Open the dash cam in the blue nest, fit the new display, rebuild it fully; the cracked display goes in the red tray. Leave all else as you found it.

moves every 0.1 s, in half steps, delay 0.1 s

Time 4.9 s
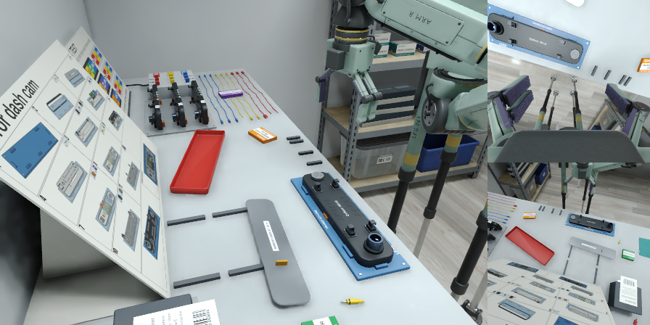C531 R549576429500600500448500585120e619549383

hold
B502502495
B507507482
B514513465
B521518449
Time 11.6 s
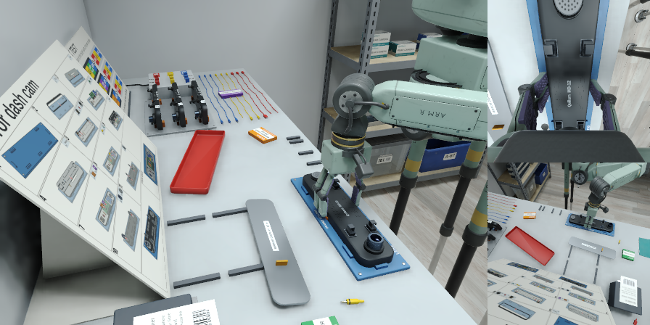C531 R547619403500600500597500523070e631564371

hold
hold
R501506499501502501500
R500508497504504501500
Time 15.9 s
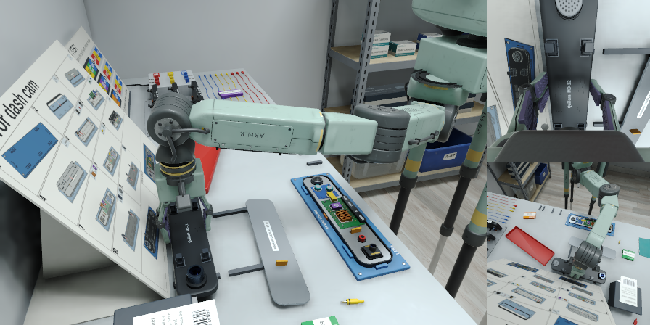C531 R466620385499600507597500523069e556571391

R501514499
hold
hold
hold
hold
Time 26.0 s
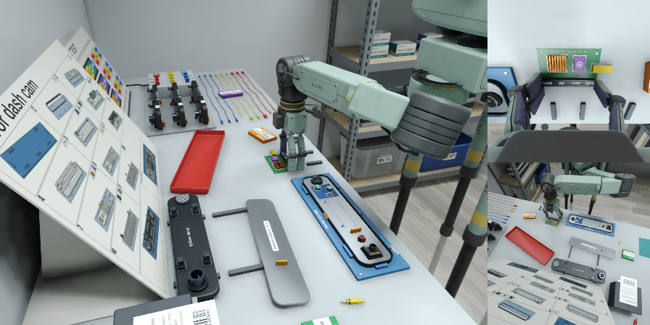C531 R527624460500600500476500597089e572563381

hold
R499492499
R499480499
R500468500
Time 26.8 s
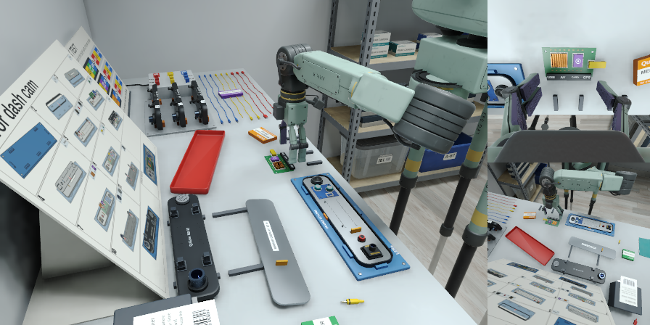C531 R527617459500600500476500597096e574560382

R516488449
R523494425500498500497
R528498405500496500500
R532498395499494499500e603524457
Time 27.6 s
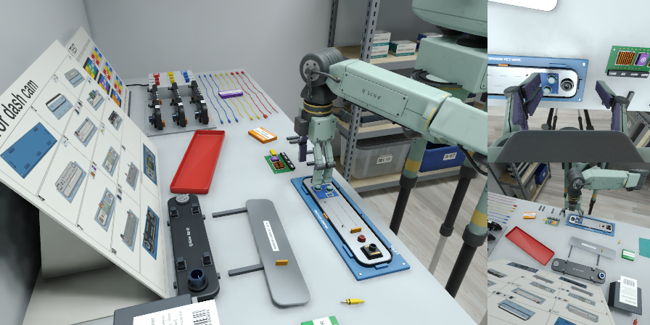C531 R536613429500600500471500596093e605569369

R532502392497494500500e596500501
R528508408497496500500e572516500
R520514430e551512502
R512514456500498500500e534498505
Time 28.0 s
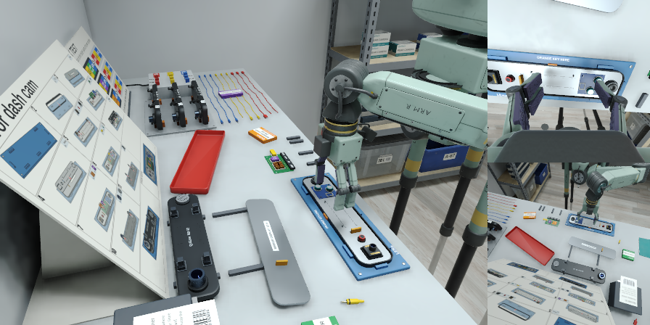C531 R544614404500600500467500595090e625571368

R505508483
hold
hold
hold
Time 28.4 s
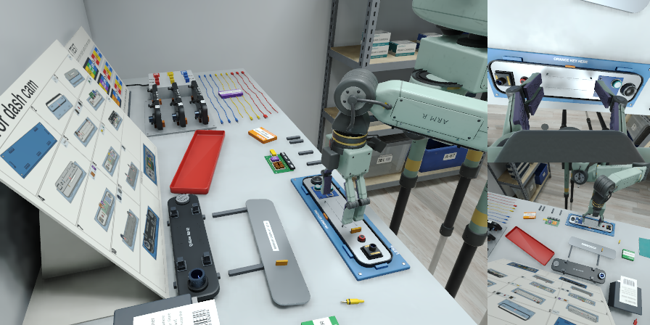C531 R546616398500600501467499594090e630571369

hold
hold
hold
R500510500
R500518500
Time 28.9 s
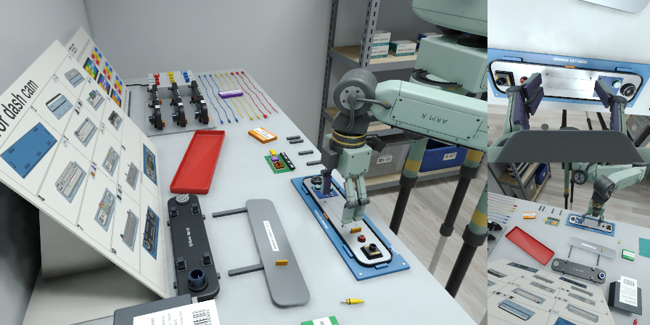C531 R546616398500600500467500594090e630571369

R499520501
R500518500
hold
R501504496
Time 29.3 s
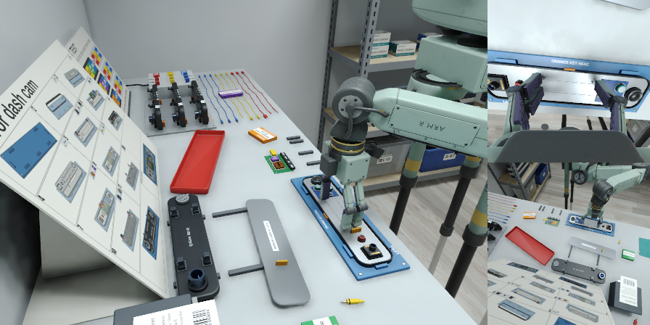C531 R545620398500600500467500594090e630573368

R500504497
R500506500
R500504500
hold
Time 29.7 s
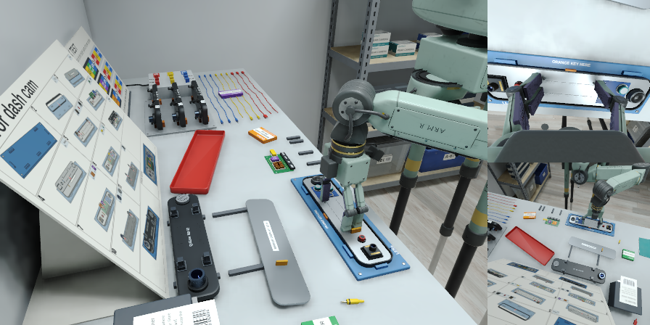C531 R546621398500600500467500594090e630573368

R500502500500500500490
hold
hold
hold
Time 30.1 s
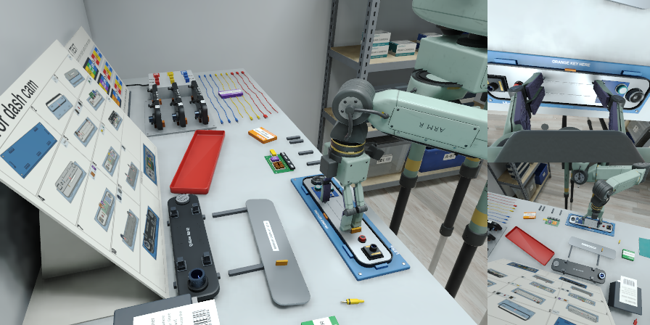C531 R546620398500600500467500594087e630573368

hold
R501504499500500500493
hold
hold
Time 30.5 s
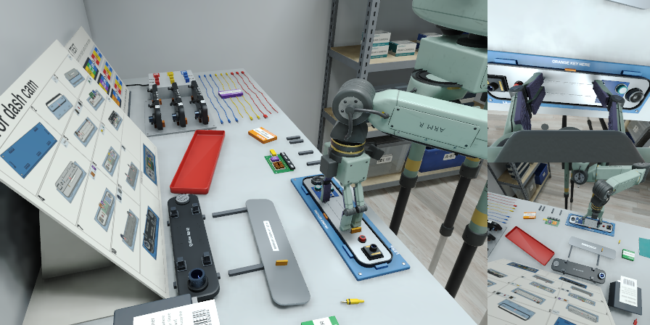C531 R546620398500600500467500594085e630573368

R500494500
R500484500
R499476499
R500474500
R496476507
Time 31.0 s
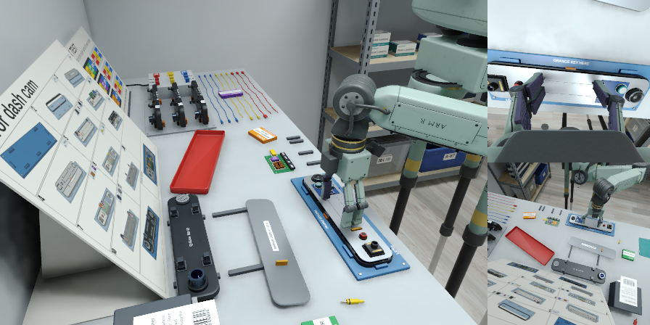C531 R546618398500600500467500594085e630572369

R489478514
R472484532
R458488552
R443494570
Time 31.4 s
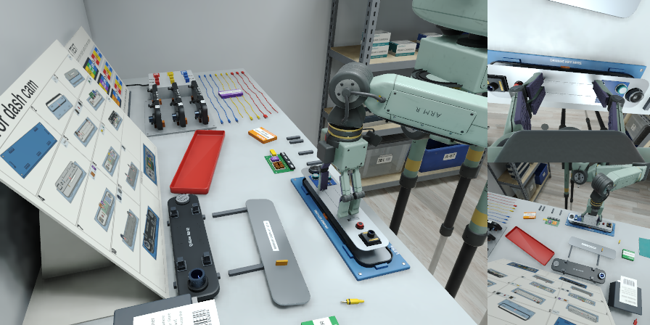C531 R544613400500600500467500594085e625569369

R436498580e407470510
R431500586e400468517
R429500587
R431500586
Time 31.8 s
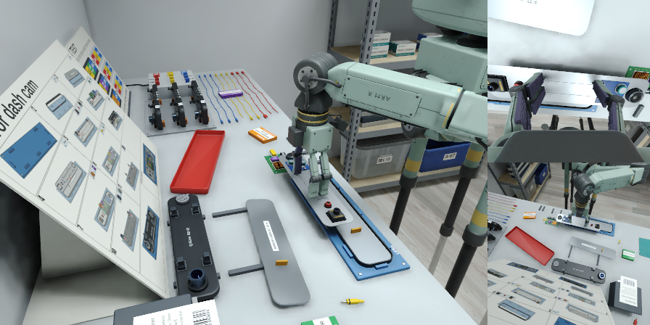C531 R531612415501600499467501594085e605562371

R431500586
R431498586e396502536
R431498586e392518540
R432502585
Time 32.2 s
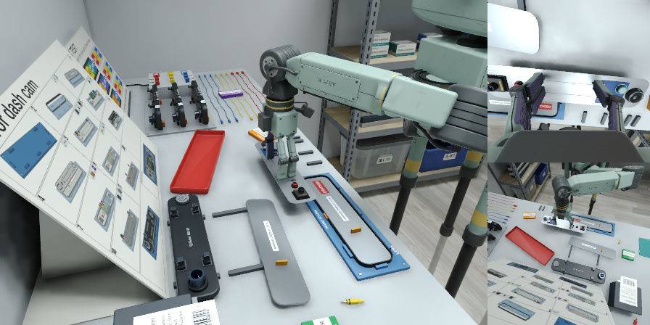C531 R514612436500600500467501594085e582559378

R432508585
R443526570
R456544554
R475542529
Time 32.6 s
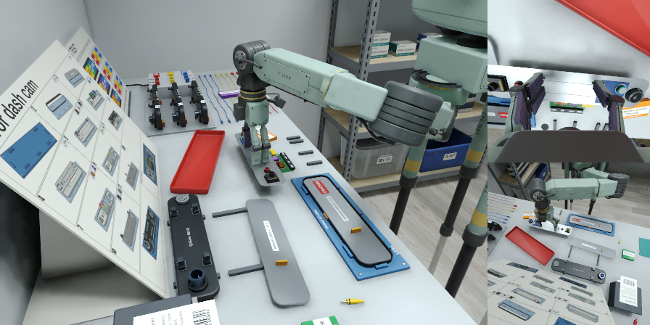C531 R501615454501600499467501594085e563561389

R492532509
R500524497
R503522497
R501514499
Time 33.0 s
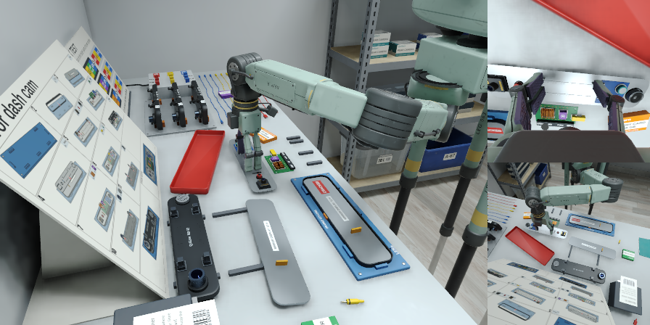C531 R497622457500600500467500594085e558565391

R500504500
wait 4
R500502500500500500510
R500502500500500500504
hold
hold
hold
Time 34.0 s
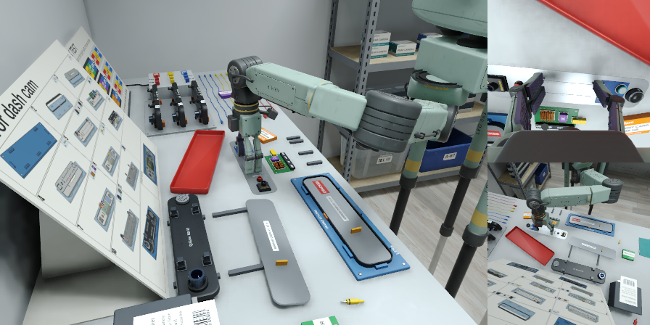C531 R497624457500600500467500594085e558565391

hold
R499498499
R500478500
R501458499
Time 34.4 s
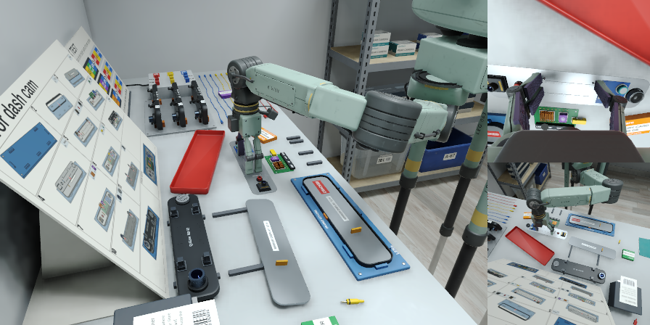C531 R497624457500600500467500594090e558566391

R506458494
R510470484
R519476471500500500497
R532478456500502500487
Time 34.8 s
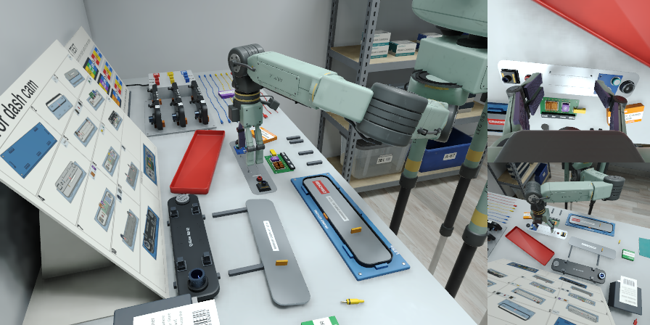C531 R498616456500600500467500594090e560562390

R546484438
R557492424500502497484
R561498417500504497500
R561498417500504500486
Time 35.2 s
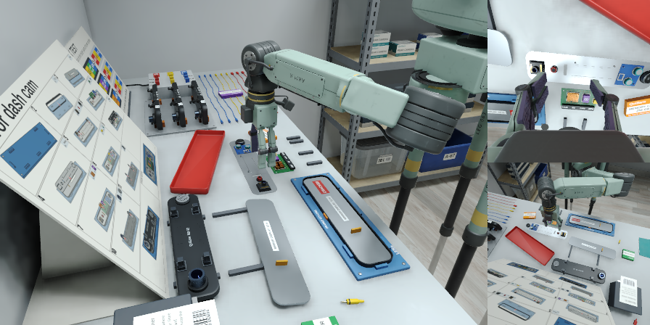C531 R506613446499600500468500595075e573562382

R561500417
R561500417500502497486e593512465
R561500417500504497500
R561500417499504499485
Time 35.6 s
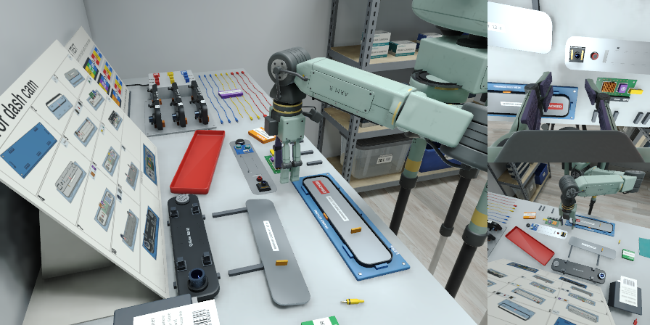C531 R519612428499600500470500595058e593565372

R562502416
R561500417499502499485e596510490
R559500418499504499500e595504497
R559500418499504499484e589506503
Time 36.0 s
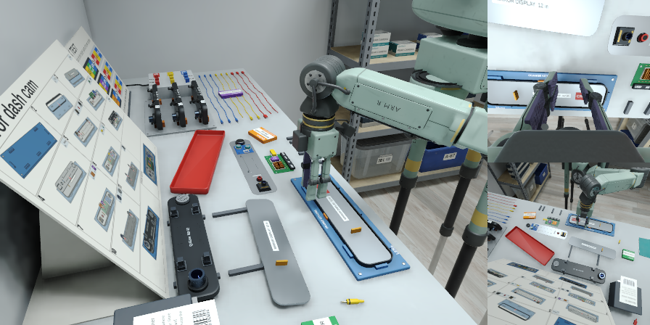C531 R534612407499600500472500596037e614570368

R561502417e594492513
R559502418501502499490e587490517
R548504433
R533508454499502499500
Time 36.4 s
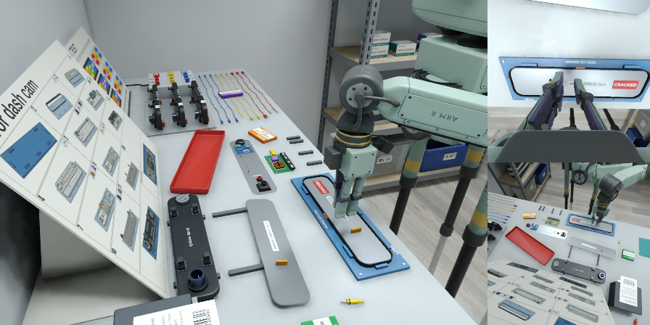C531 R547612390500600500475500597018e634569370

R517508477
hold
R501500499500500500500
R500500500
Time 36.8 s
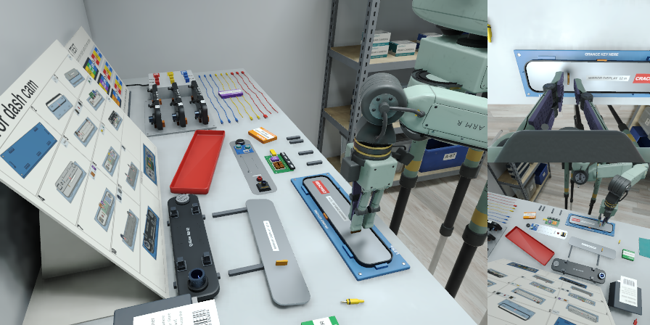C531 R552614384500600500475500597018e639571371

hold
hold
hold
R500512500
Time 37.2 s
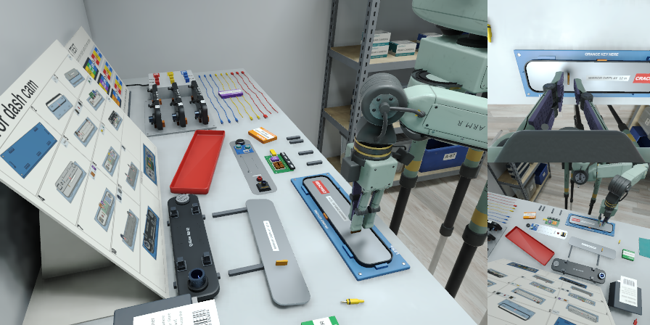C531 R552614384500600500475500597018e639572371

R499524499
R499528499
R500524500
R500514500
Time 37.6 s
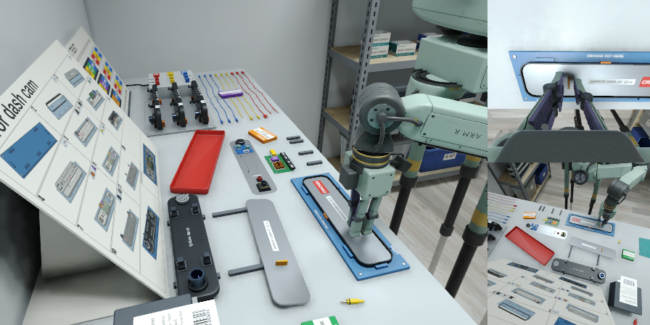C531 R552618384500600500476500597018e639574370

R500504500
hold
R500500500500500500482
hold
hold
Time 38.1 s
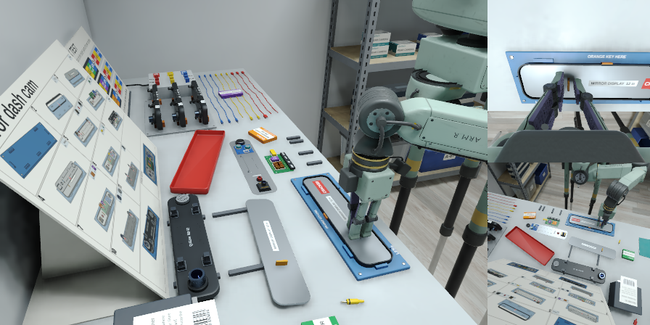C531 R552619384500600500475500597015e640575370

hold
hold
hold
hold
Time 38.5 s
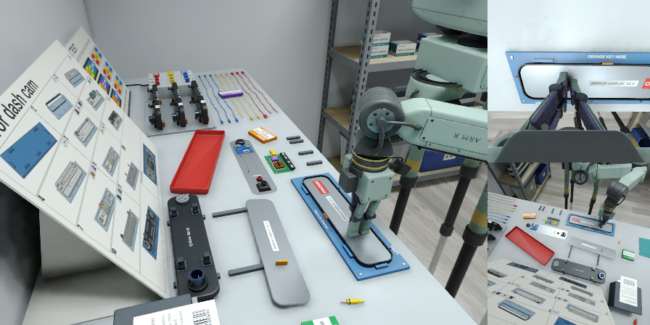C531 R552620384500600500476500597004e640575370

hold
hold
hold
R500484500
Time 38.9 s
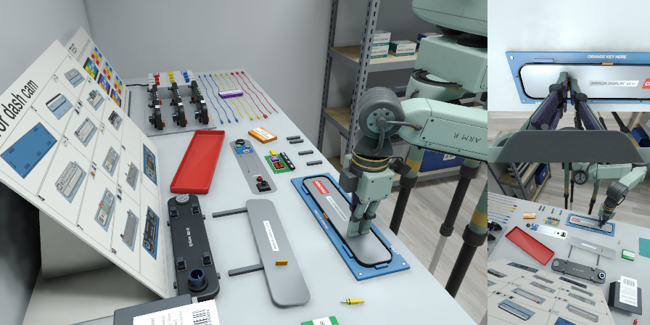C531 R552620384500600500476500597003e640575370

R499468501
R494466506
R485476510
R466484523500502500500
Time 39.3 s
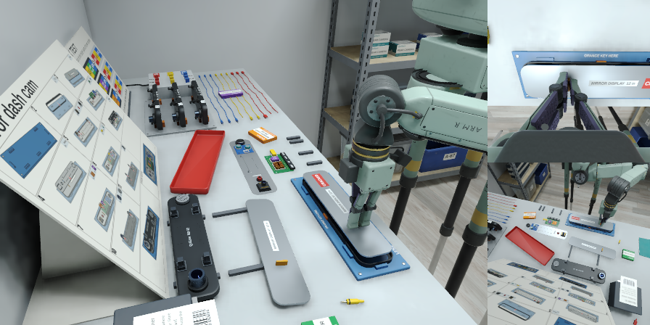C531 R551615384500600500476500597003e639572371

R447488538500504500500
R429494551500508500500
R418498559501510501500e407478496
R413500564501510501500
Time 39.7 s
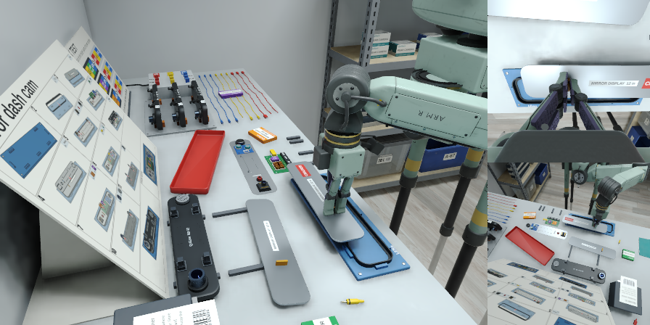C531 R541612391501600500478501598003e626569369

R413498564501510501500
R412500562501510501500
R412500562500510503500
R412500562499510501500
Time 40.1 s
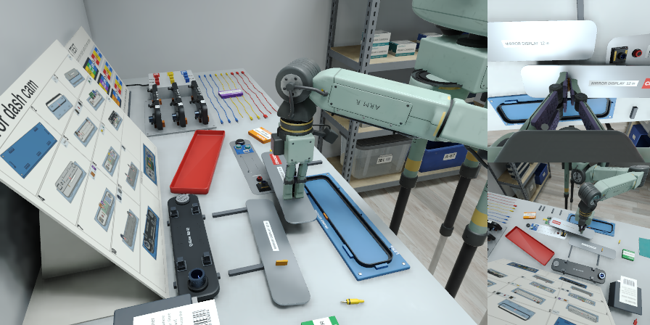C531 R519612407501600500487500599003e603565370

R411498564500510500500
R413500564501510501500
R412500565501510501500
R412500562500510503500
